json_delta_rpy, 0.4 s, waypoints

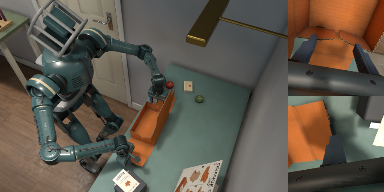R 517 -231 854, 9 8 -99, 7 -100 -7, 0. L 500 158 882, 2 0 -100, -100 -4 -2, 71. Base. Camera 867 -660 2061, -31 55 -78, 89 46 -3

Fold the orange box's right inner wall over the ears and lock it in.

{"right": {"position": {"x": 1.3, "y": -3.3, "z": -34.1}, "rotation": {"roll": 2.9, "pitch": 0.1, "yaw": 0.1}}, "left": {"position": {"x": -1.7, "y": 0.8, "z": -12.6}, "rotation": {"roll": 0.3, "pitch": 0.7, "yaw": 0.0}, "grip": 0.66}, "base": {"forward": 0.1, "left": 0.0, "turn_left": 0.0}}
